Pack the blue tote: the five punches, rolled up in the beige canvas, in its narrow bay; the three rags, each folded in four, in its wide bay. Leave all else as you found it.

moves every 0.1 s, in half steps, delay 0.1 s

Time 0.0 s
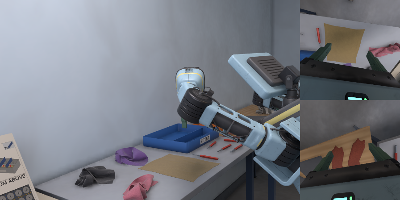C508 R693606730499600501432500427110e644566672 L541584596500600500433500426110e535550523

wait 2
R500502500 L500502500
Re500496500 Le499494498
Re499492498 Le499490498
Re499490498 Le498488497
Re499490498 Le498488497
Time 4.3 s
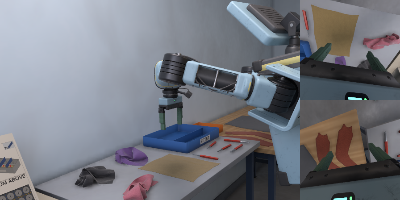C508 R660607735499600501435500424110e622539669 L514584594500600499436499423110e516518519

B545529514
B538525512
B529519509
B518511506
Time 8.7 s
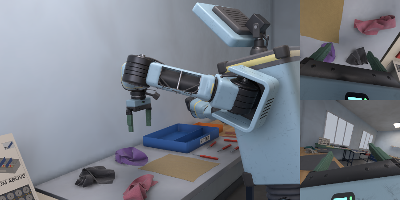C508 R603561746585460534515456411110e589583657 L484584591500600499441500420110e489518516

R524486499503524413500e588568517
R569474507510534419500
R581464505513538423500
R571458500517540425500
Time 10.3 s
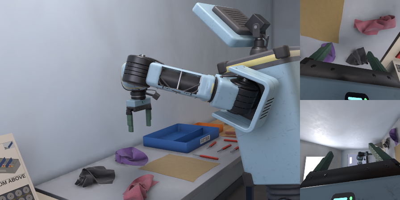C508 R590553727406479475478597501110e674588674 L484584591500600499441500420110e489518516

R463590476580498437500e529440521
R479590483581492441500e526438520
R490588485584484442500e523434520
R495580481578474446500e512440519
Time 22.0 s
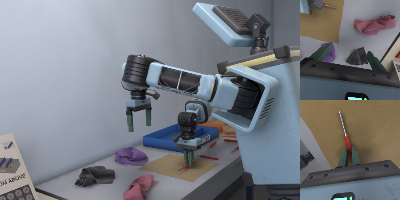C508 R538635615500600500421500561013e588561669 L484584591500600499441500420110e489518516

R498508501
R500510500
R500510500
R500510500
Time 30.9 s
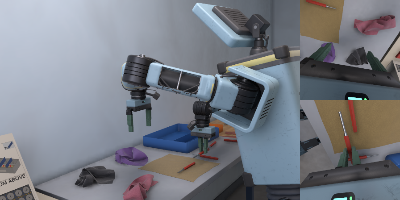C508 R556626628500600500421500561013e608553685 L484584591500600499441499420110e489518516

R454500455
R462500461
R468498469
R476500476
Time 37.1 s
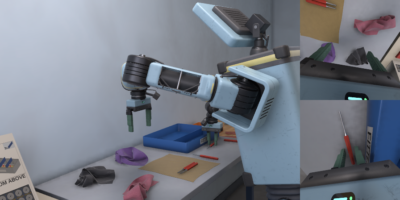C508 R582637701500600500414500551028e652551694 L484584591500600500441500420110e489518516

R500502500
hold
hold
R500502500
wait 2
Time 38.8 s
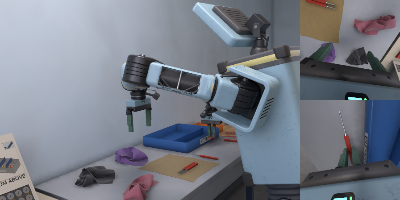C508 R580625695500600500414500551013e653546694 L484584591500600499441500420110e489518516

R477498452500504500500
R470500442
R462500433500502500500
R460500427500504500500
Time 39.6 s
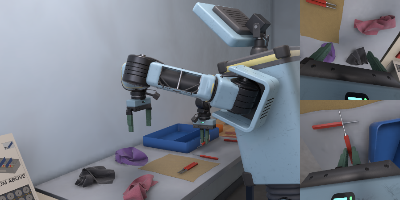C508 R564625667500600501416500555013e635548694 L484584591500600499441499420110e489518516

R448502408497504500500e416512477
R448498411e416510472
R449500413500502500500e417510466
R452502416500504500500e419512462
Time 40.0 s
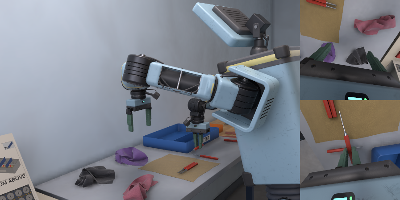C508 R553625647500600500417501556013e616550689 L484584591500600500441500420110e489518516

R454500422
R459502428500502500500
R462502436500502500500
R467500445500504500500
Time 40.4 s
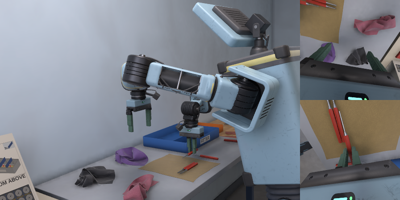C508 R543626630501600500419501558013e600552680 L484584591500600499441499420110e489518516

R474500457498504501500
R480502468
R485508478
R490512485501502502500
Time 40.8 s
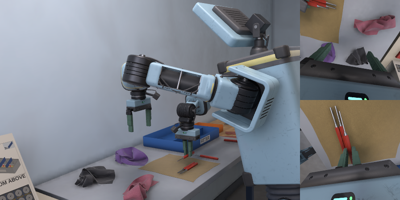C508 R537626621500600499420501560013e592554674 L484584591500600499441500420110e489518516

R493518488
R493524488500500500500
R493528491
R494526492
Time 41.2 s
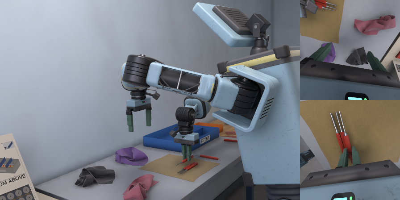C508 R536631619500600500421500561013e589557671 L484584591500600499441500420110e489518516

R498520494
R498514497
hold
hold
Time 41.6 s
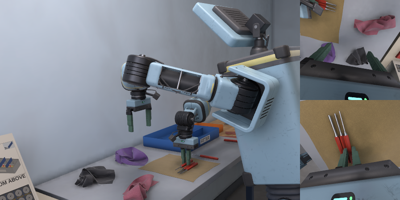C508 R535635618500600500421500561013e588560669 L484584591500600499441500420110e489518516

hold
hold
R500500500500500500509
hold
R500500500500500500511
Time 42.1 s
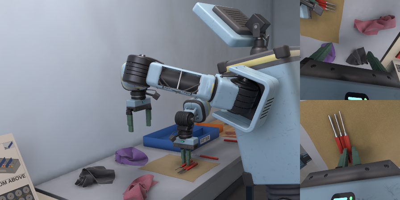C508 R535635618500600500420500561013e588560669 L484584591500600499441500420110e489518516

hold
hold
hold
hold
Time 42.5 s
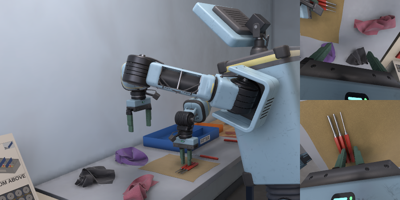C508 R535635618500600500420500561024e588560669 L484584591500600499441500420110e489518516

hold
R504482502500498500505
R507464505500496500510
R506462508
R509472511500496500500
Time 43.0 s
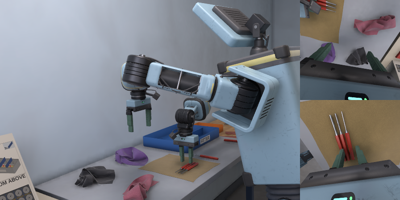C508 R535631618500600500420500559034e589558670 L484584591500600499441500420110e489518516

R514486514500486500500
R518496519500476500500
R523500525500472500500
R527500535500470500500
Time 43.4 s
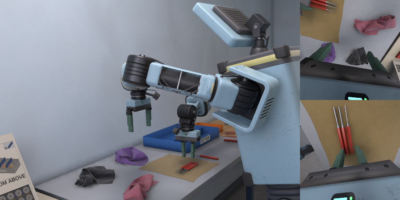C508 R538627621500600500414500551034e592555674 L484584591500600499441500420110e489518516

R533500542500470500500e538484531
R541500549500470500500
R545500554500472500500
R549500558502472499500
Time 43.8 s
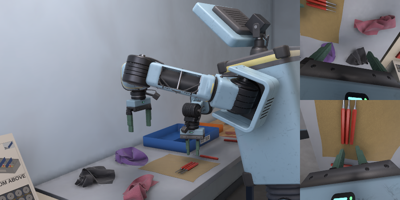C508 R545627630500600500405500531034e600552680 L484584591500600500441500420110e489518516

R552500563502472499500
R556500568500470500500
R560502573499470498500
R562502576499472498500
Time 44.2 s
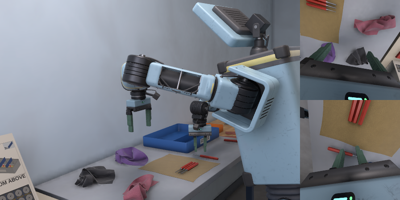C508 R557627643499600500400499509034e615550688 L484584591500600500441500420110e489518516

R561500577500472500500e587482523
R562500579500470500500
R564500577502472499500
R565502579502472499500
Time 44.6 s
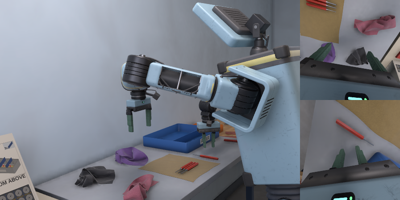C508 R570627660500600500401499487034e635547694 L484584591500600500441500420110e489518516

R565502579500470500500
R565500579500470500500
R562500576500470500500
R559502575502472499500
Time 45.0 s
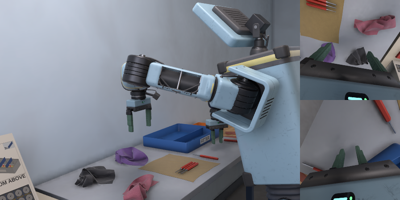C508 R585627677499600500406499466034e655546694 L484584591500600500441500420110e489518516

R558502574502472499500e559490487
R554500569499470498500
R551500564500470500500
R550502560502470499500
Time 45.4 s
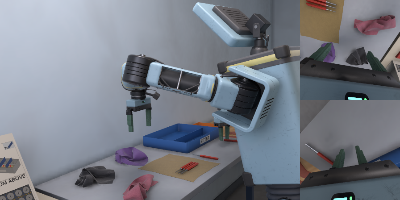C508 R598627693500600500416500446034e669544691 L484584591500600500441500420110e489518516

R545502557502470499500
R541502552500470500500
R535502544500472500500
R528500536500472500500
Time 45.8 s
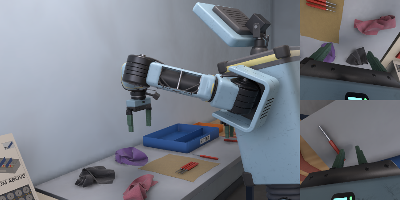C508 R608628706500600500430500429034e677544688 L484584591500600499441500420110e489518516

R522500528500470500500
R517502522500472500500
R512508516502482499500
R508514514
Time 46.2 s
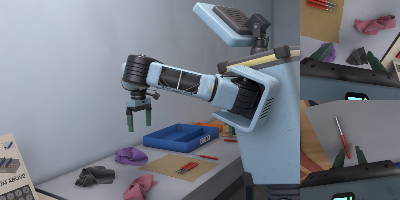C508 R613628712499600500447499415034e680545687 L484584591500600500441500420110e489518516

R507524509500500500500
R506530508
R505534506
R502532503
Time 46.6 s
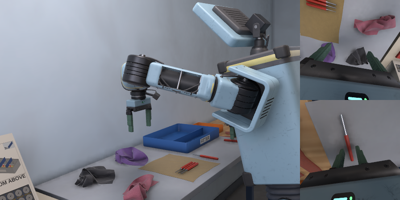C508 R615633715500600500449500414034e679545687 L484584591500600499441500420110e489518516

R501520502
hold
hold
hold
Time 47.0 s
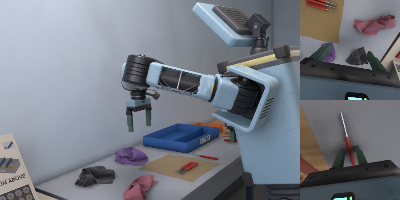C508 R615637715500600500449500414034e677546688 L484584591500600499441500420110e489518516

R500500500500500500466
hold
hold
hold
hold
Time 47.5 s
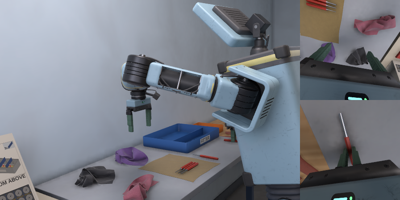C508 R615637715500600500449500414013e678546688 L484584591500600499441500420110e489518516

hold
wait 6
R498480497500504500500
R495460494500508500500
R491454489500510500500
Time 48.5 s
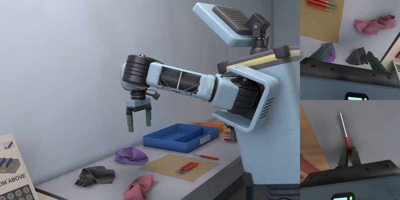C508 R615635715500600500447500415013e678546688 L484584591500600499441500420110e489518516

R490458487499510498500
R489466486499510498500
R488476481500510500500
R484488477500518500500
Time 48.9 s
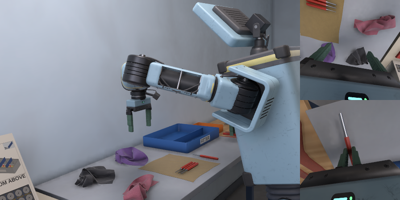C508 R613626712500600500441500419013e680545687 L484584591500600499441500420110e489518516

R481496472500526500500
R473498465500528500500
R468498459500528500500e483494508
R463498450500530500500e473494511
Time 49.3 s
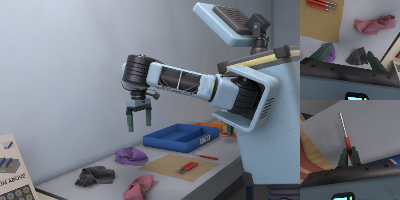C508 R608625705500600500427500432013e678545687 L484584591500600499441500420110e489518516

R459498445500530500500e469496512
R455498439498530501500e464498513
R451498434498530501500e456498515
R446498428500530500500
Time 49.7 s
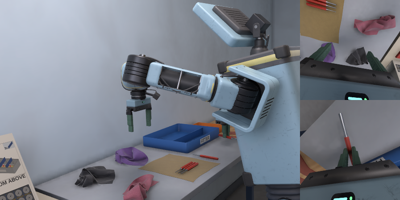C508 R598625692500600500413500450013e672544690 L484584591500600499441499420110e489518516

R443496425500528500500
R441498422500530500500
R440500417500530500500
R440498417498530501500
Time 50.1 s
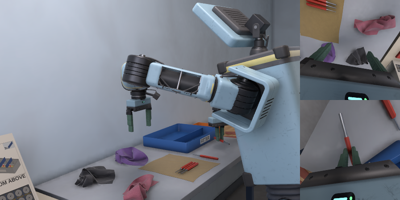C508 R586625676500600500404500471013e658544694 L484584591500600499441500420110e489518516

R437498417498530501500e407502502
R436500416500530500500e401502497
R437498417500530500500e400506490
R438498419498530501500
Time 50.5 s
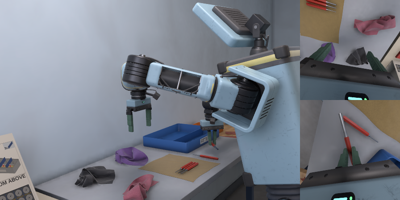C508 R572625657500600500400500493013e638545694 L484584591500600499441499420110e489518516

R441500422498530501500
R442498423500530500500
R443498425500530500500
R446498428501530502500
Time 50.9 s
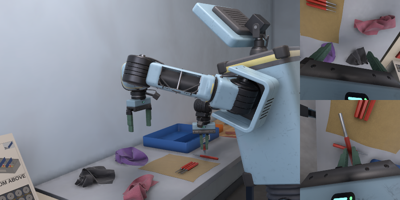C508 R559624640500600500401500515013e617548689 L484584591500600499441499420110e489518516

R451500434500530500500e426508461
R455500439498530501500e436504461
R459498445498530501500e445508462
R466498453500528500500
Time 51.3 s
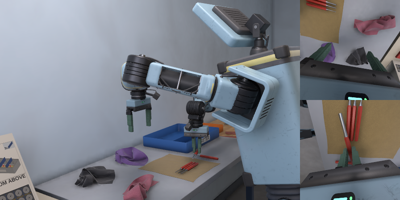C508 R548624626500600500407500537013e601550681 L484584591500600499441500420110e489518516

R471500460500528500500
R474498467501530502500
R480500475501528502500
R485506481500516500500
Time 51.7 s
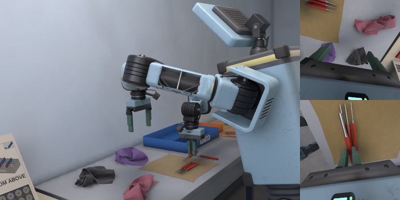C508 R542624618500600500418500557013e592552675 L484584591500600499441500420110e489518516

R489512486
R493518488
R493526491
R495530494
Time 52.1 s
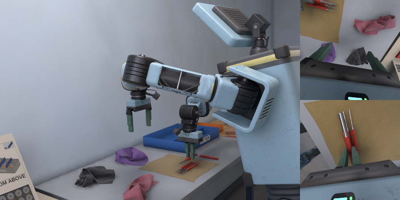C508 R539628615500600500420500561013e589555671 L484584591500600499441500420110e489518516

R496530495
R499518496
hold
hold
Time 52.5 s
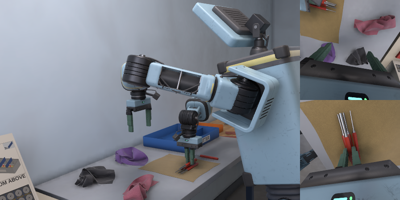C508 R539633614500600500420500560013e588558669 L484584591500600499441500420110e489518516

R500500503
R500504503
R501508502
R500510500
R500508500
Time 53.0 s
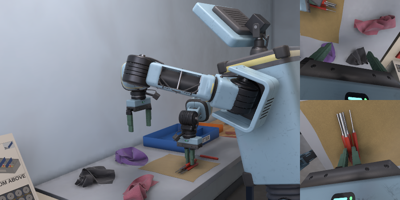C508 R539634614500600500420500560013e588559669 L484584591500600499441500420110e489518516

R500500500
hold
hold
hold
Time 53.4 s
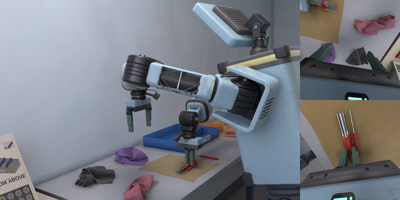C508 R539634614500600500420500560013e588559669 L484584591500600499441500420110e489518516

hold
hold
R500500500500500500510
hold
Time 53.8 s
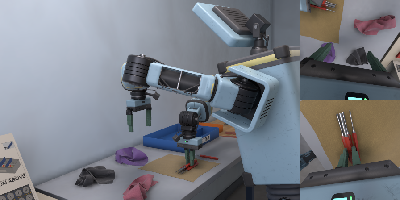C508 R539634614500600500420500560013e588559669 L484584591500600499441500420110e489518516

R500500500500500500512
hold
hold
hold
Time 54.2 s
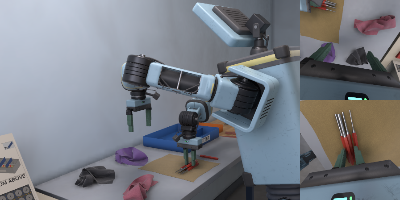C508 R539634614500600500420500560025e588559669 L484584591500600499441500420110e489518516

hold
hold
hold
R501478502500502500504
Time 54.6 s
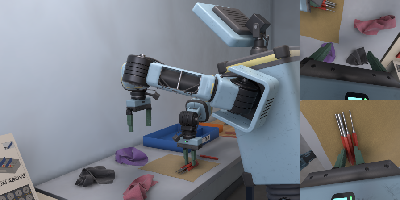C508 R539634614500600500420500560025e588559669 L484584591500600499441500420110e489518516

R502460503500502500509
R504460505500502500500
R507470505500504500500
R506484508500518500500
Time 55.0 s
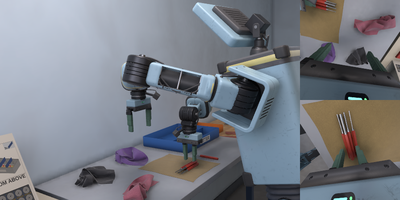C508 R539628615500600500421500561034e589556671 L484584591500600500441500420110e489518516

R509494511500532500500
R512500516500536500500
R515500519500538500500
R520502522500538500500
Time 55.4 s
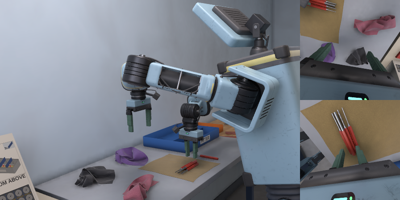C508 R541626617500600500435500576034e591555673 L484584591500600499441500420110e489518516

R523502525500538500500
R525502529499536498500
R525502531499536498500
R528502532500538500500
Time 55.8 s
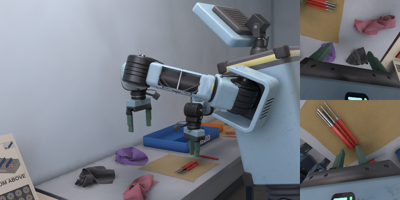C508 R546626623500600500459500591034e597556678 L484584591500600500441500420110e489518516

R529502533500538500500
R529502533500536500500e536494523
R527502535502536499500
R527500535502538499500
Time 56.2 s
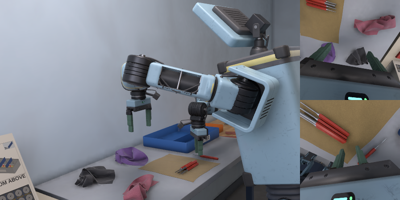C508 R552626630500600500486500599034e606556683 L484584591500600500441500420110e489518516

R529502533500538500500
R528504532500538500500
R525504531500536500500
R522502528500536500500
